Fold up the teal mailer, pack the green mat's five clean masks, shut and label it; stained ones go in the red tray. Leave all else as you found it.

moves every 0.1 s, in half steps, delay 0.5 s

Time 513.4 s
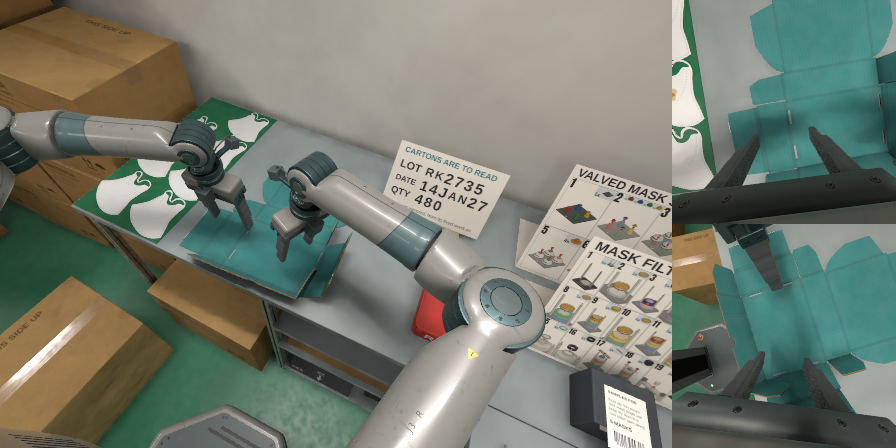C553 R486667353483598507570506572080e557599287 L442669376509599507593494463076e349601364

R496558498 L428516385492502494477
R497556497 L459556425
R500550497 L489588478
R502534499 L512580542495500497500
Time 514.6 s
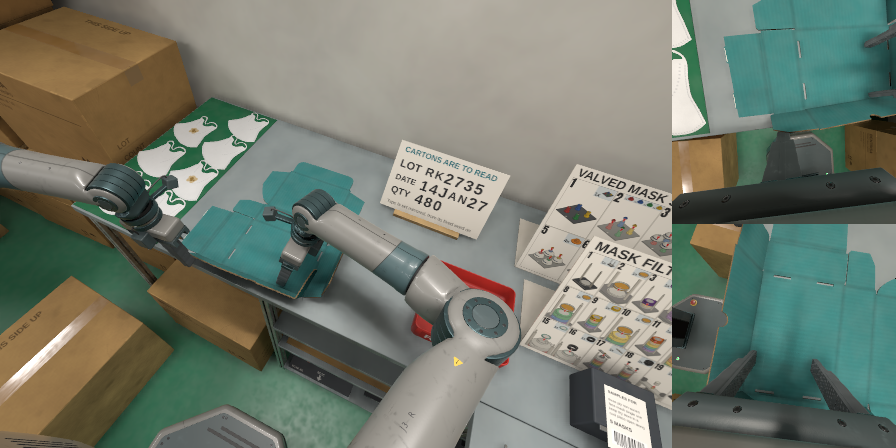C553 R483686353477597509536500593100e558612287 L423679352520598499591481464000e325609355

L573498444493500482500
L553498430
L535494427498500491500
L510474450
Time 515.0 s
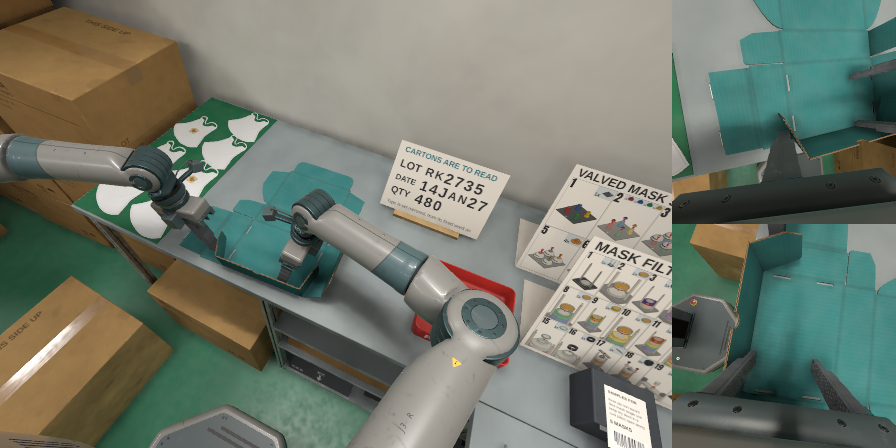C553 R483686353477597509536500593100e558612287 L437679362527596496589473464000e334611359

L488450482e483468496
L461422506500500503500
L441410520502500509500
L430428547501502517500
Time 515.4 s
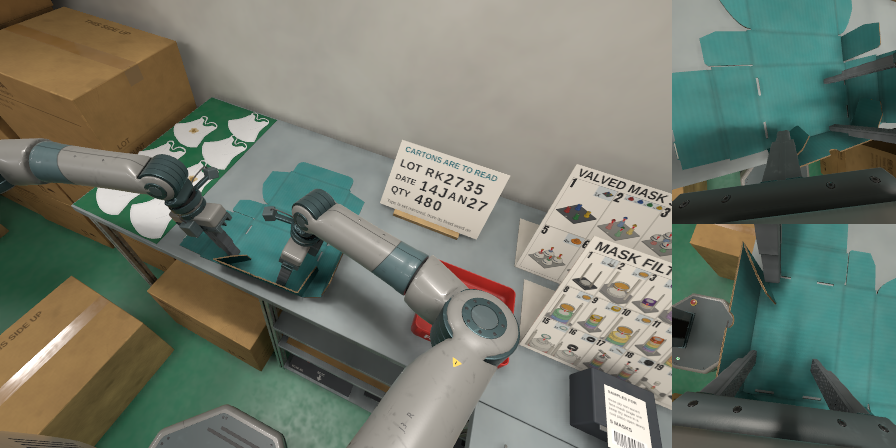C553 R483686353477597509536500593100e558612287 L450679355536593493587464465000e341614361

L427456584501502523520
L424484612499502527500
L422502625499500530540
L416524621503500532500e507490502
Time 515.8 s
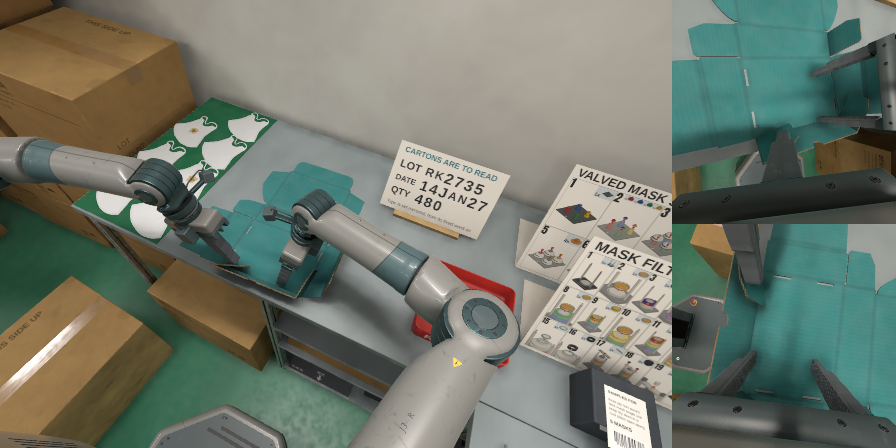C553 R483686353477597509536500593100e558612287 L448671350537593494586463465000e338608361

L416548611507500533522e508500504
L428580588509500529500e512514505
L445602562509500524508
L467586535
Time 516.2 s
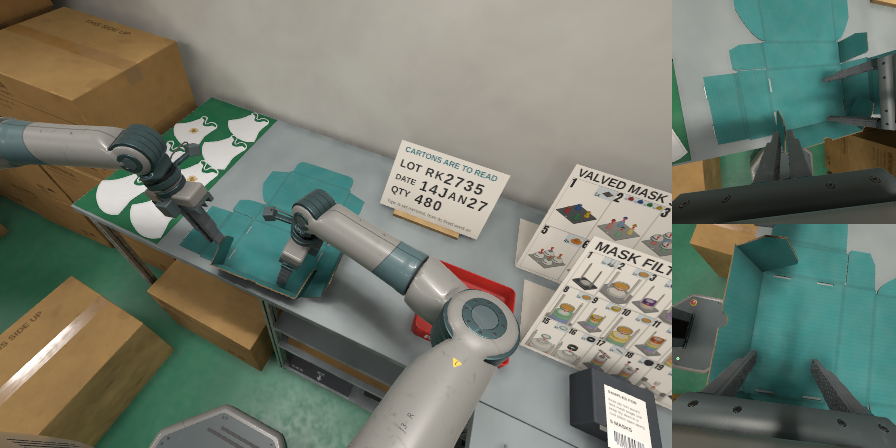C553 R483686353477597509536500593100e558612287 L437664363526596494589473464035e335604359

L484552518
hold
hold
hold
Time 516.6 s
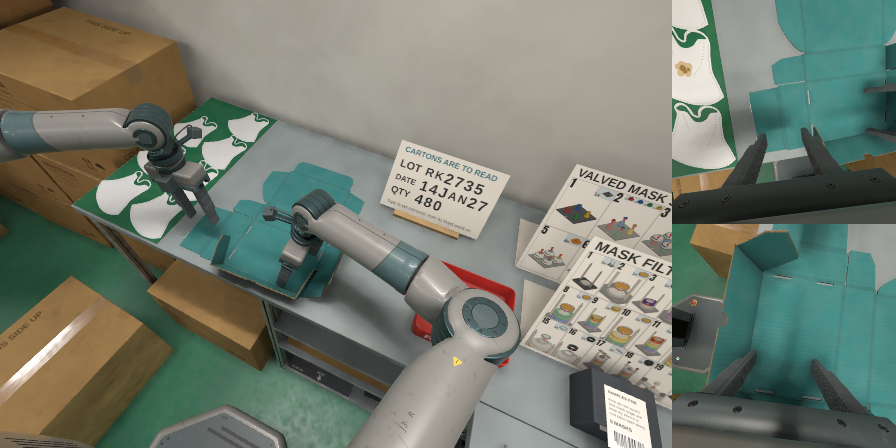C553 R483686353477597509536500593100e558612287 L424671379511599495592488464070e336605360

hold
hold
hold
L503502500
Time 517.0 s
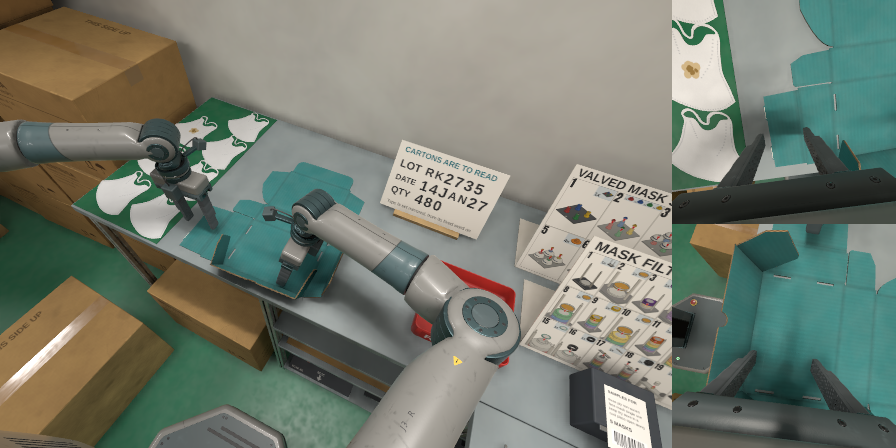C553 R483686353477597509536500593100e558612287 L421680382506600497593493464070e336607360

L504502502
hold
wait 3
L500518500
L500534500500502500500
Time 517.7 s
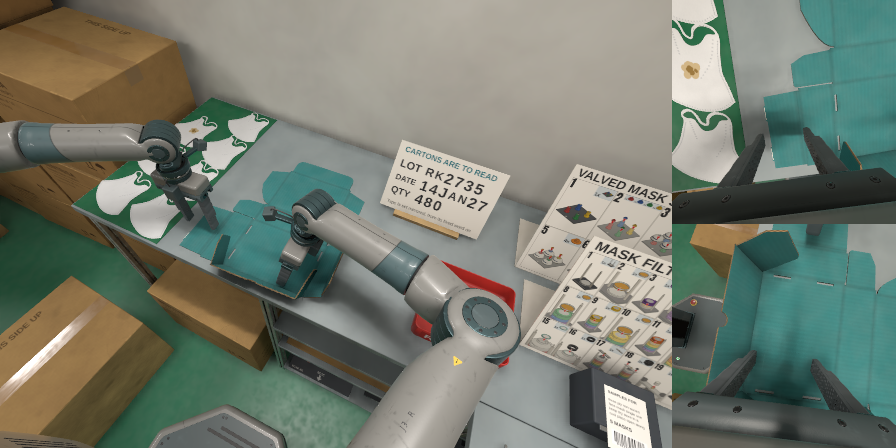C553 R483686353477597509536500593100e558612287 L421681382506600498593494464070e336607360

L500540500
L503534500
L512520495
L519512492
L521504491
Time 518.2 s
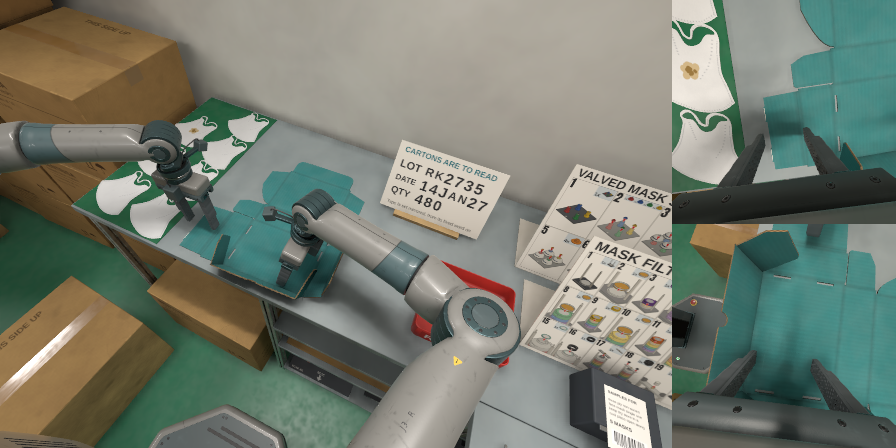C553 R483686353477597509536500593100e558612287 L421682382506600498593494464070e336608360

L519502492
L515496493
L510490497
hold
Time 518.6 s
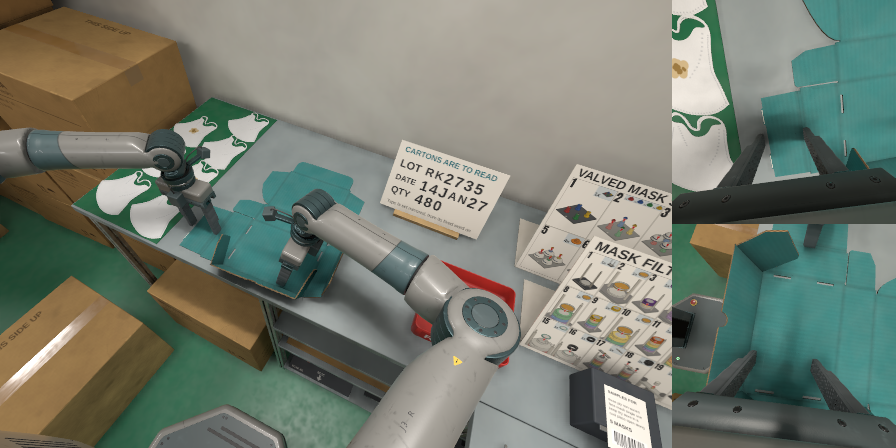C553 R483686353477597509536500593100e558612287 L422686382506600498593494463071e337611360

L506492498
L498498501
L491502505
L493506504
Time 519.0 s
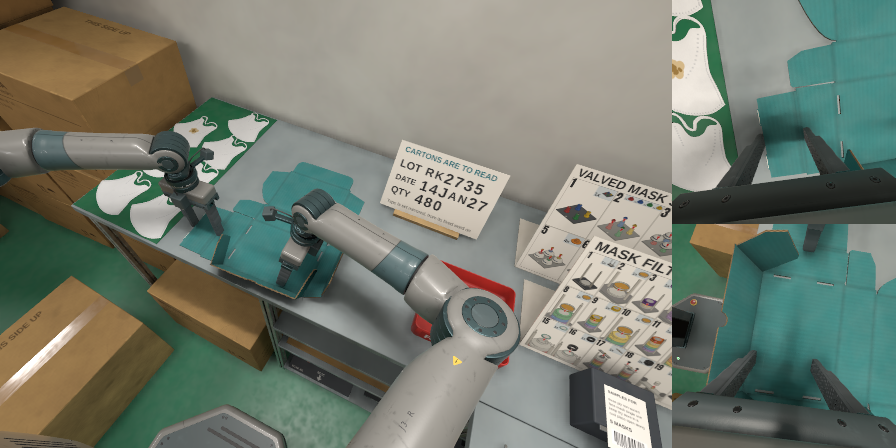C553 R483686353478597509536500593100e558612287 L423687382505600498593495463071e339611361

L496508501
L507506496
L518502493
L519496492
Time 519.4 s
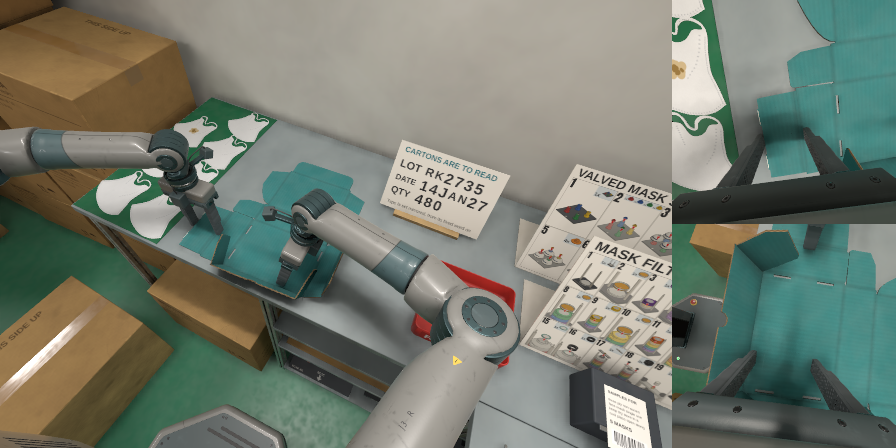C553 R483686353478597509536500593100e558612287 L423686382505600498593494463071e339610361

L516488494e515488506
L516474494
L516460494
L519446492
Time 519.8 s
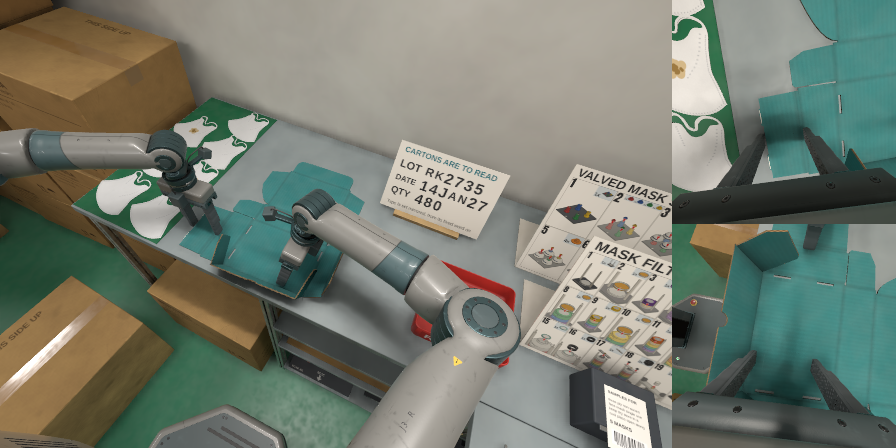C553 R483686353477597509536500593100e558612287 L423686382506600498593494463070e338611361

L524436491
L527432488
L529434489499500496496
L535448486
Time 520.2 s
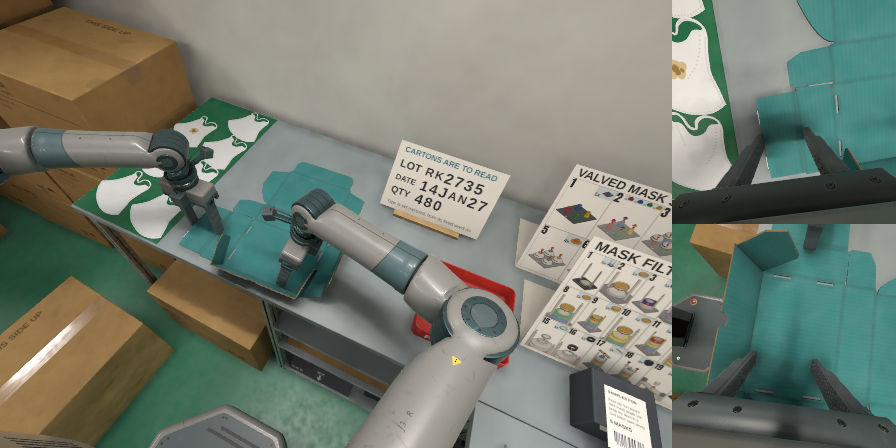C553 R483686353478597509536500593100e558612287 L424684382505600498593495463072e339609361

L538466484499500498496
L541490484500502500500
L535512486504502505496
L515528493509500505500
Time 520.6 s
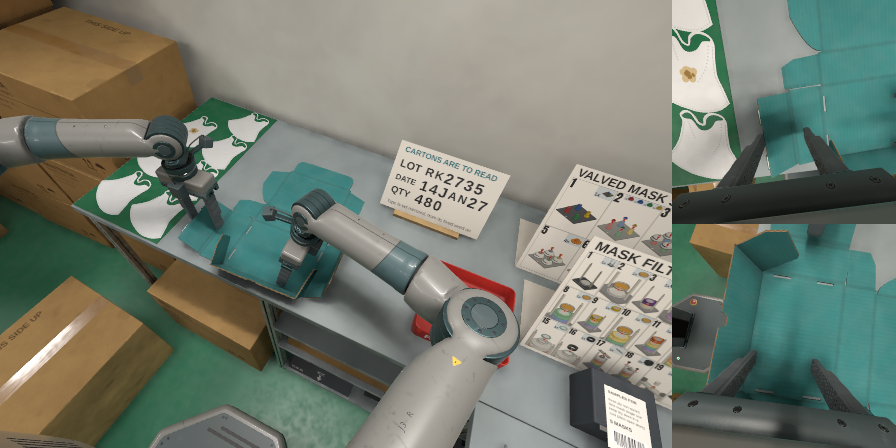C553 R483686353478597509536500593100e558612287 L426675381505600498593495463071e340605361

L494538502512500505496
L485532504511500504500
L490520503507500502496
L496510501
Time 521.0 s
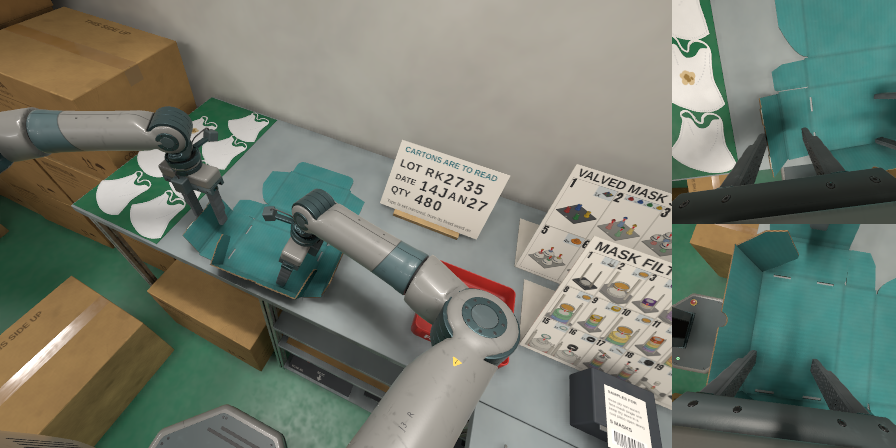C553 R483686353477597509536500593100e558612287 L431670379505600498593495463061e344603362

L500504500502500499496
L502502499
L502502499499500498496
hold
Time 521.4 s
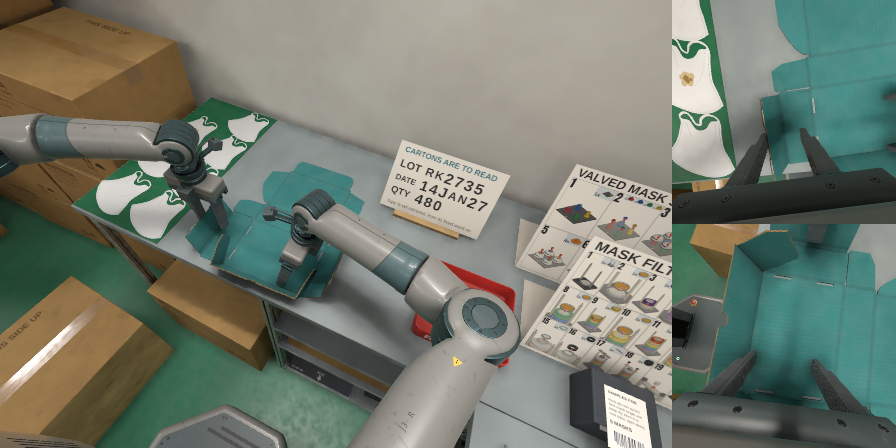C553 R483686353477597509536500593100e558612287 L431675379502600504593500463054e346604363

L502500499500500500496
Le500494500
L504500499500500500496
hold
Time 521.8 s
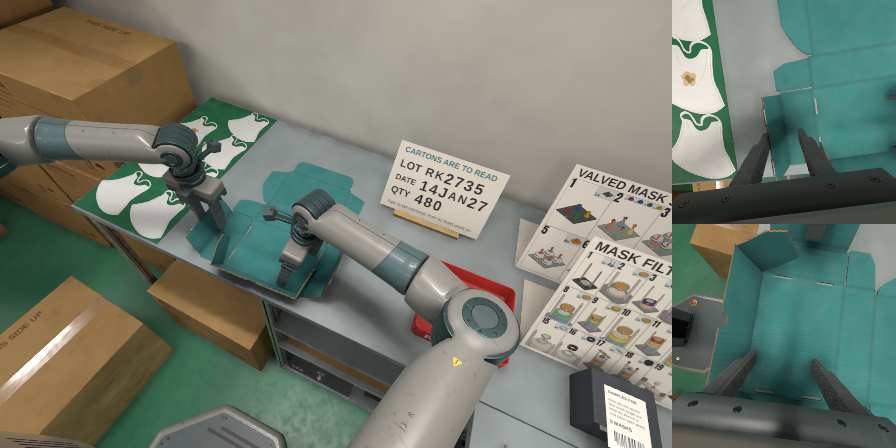C553 R483686353477597509536500593100e558612287 L430676379502600505593500463047e345604363

L503502500499500498496
L502502499
L500502500500500500496
hold
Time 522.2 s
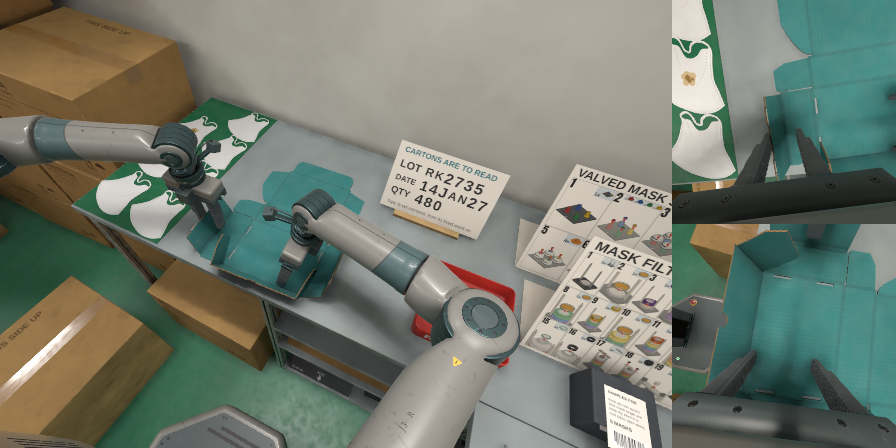C553 R483686353477597509536500593100e558612287 L430676379502600505593500463040e345604363

L502502499498500501496
hold
L503500500500500500496
hold
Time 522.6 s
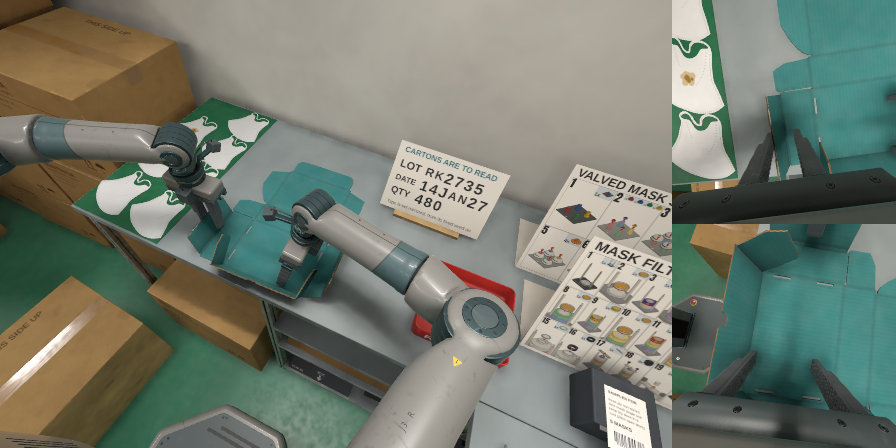C553 R483686353477597509536500593100e558612287 L430676379503600505593500463032e345604363

L503500500500502500496
hold
L502502499500500500496
L502502499500500500500
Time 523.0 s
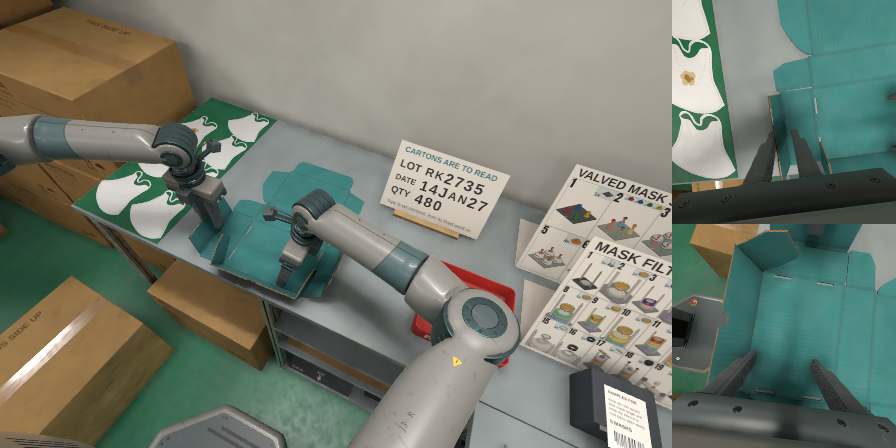C553 R483686353477597509536500593100e558612287 L430676379502600505593500463025e345604363

L502502499500500500496
hold
L503500500500500500496
hold
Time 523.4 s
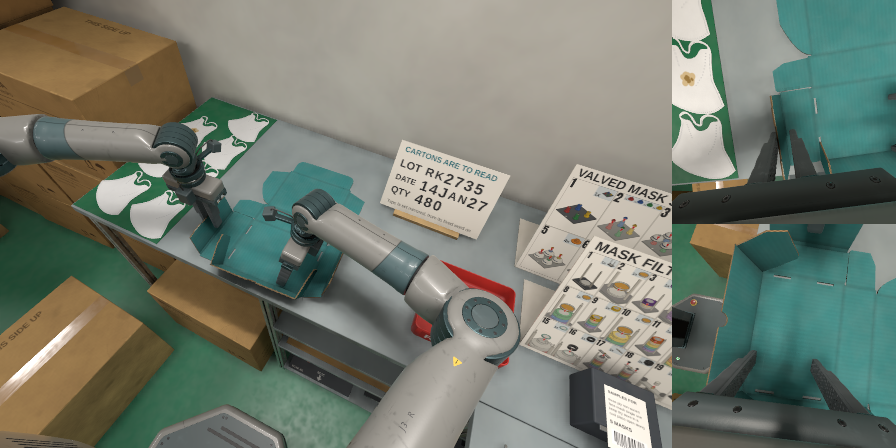C553 R483686353477597509536500593100e558612287 L430676379502600505593500463018e345604363

L503500500500500500497
hold
L500500500500500500497
hold
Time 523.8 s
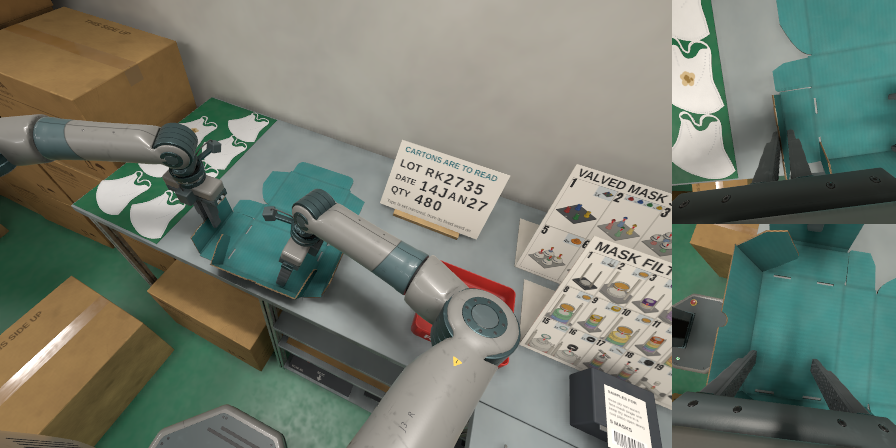C553 R483686353477597509536500593100e558612287 L430676379502600505593500463010e345604363

L500500500
L502490499
L504478499
L513462494500500503506
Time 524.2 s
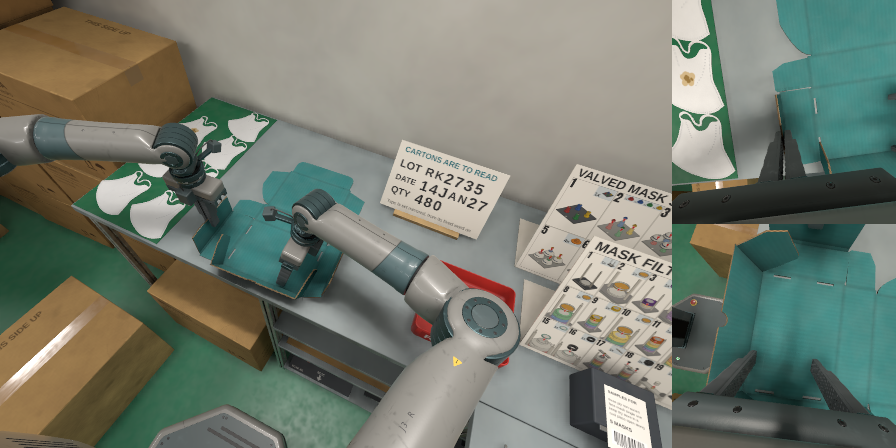C553 R483686353477597509536500593100e558612287 L431676379502600505593500463002e345604363

L524450491
L537444485
L552444481
L562454475e556470508
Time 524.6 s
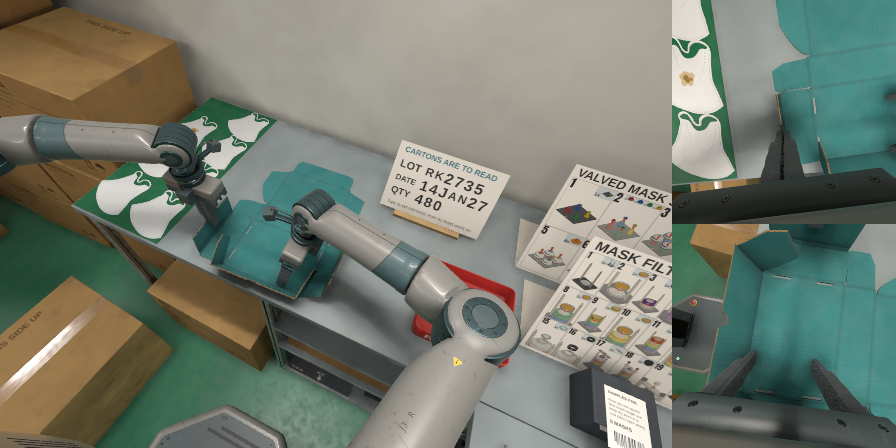C553 R483686353477597509536500593100e558612287 L431675379503600505593499463002e345604363

L572464471
L572480471501502502500
L568492472504502507500
L559504477507500515500
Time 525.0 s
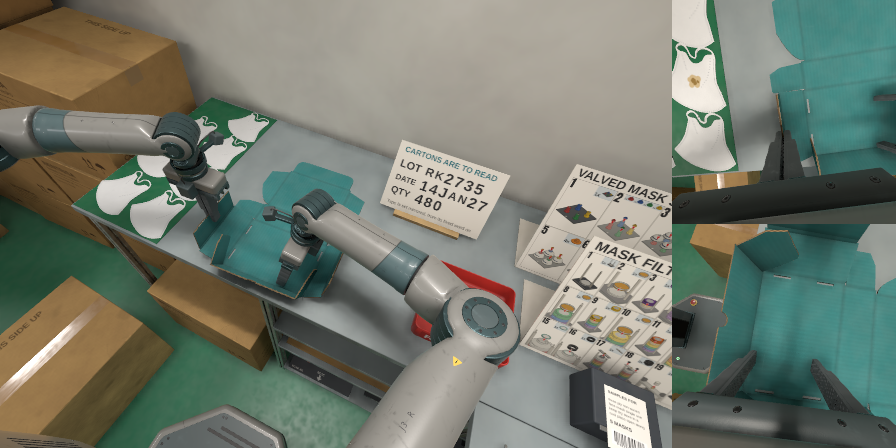C553 R483686353477597509536500593100e558612287 L434667377501600506593502463002e350599364

L549512480509500521500
L527512488506500511500
L506510498502500499534
L493510504498500491500
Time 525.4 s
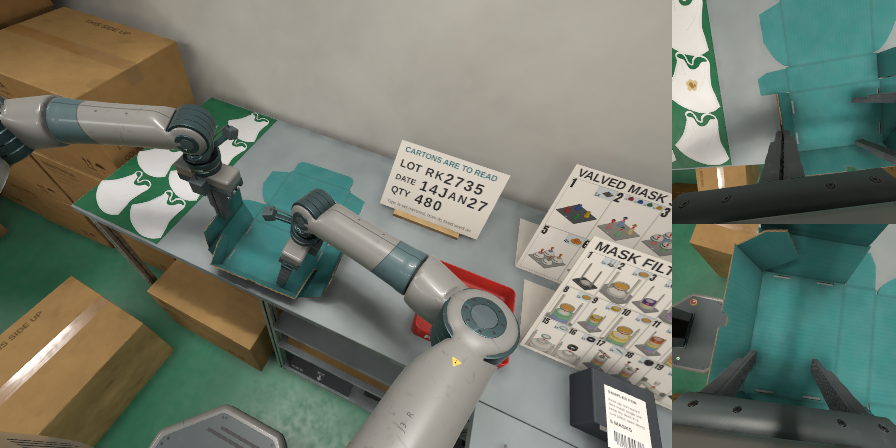C553 R483686353478597509536500593100e558612287 L443661374499600506593504463002e358595365

hold
hold
L497498503497502497500
L469490513495502494500
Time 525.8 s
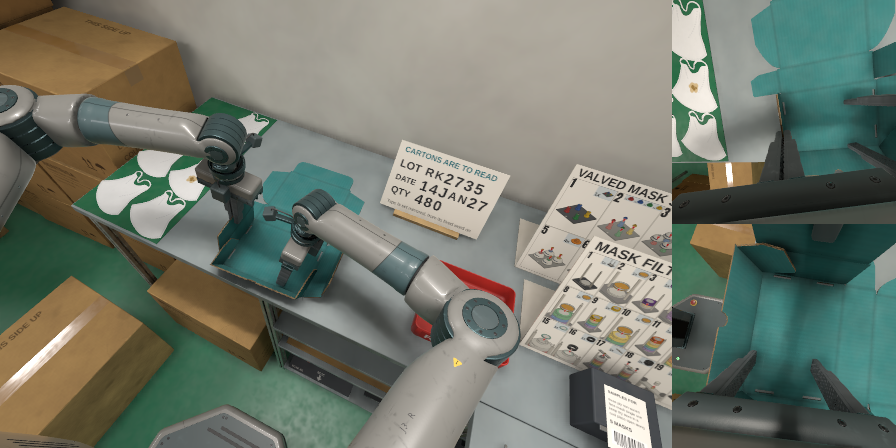C553 R483686353477597509536500593100e558612287 L450661371489599510592514464002e372592365

L437482531493500488520
L424478553491500486500
L433478573490500488516e419504490
L473486593491500492500
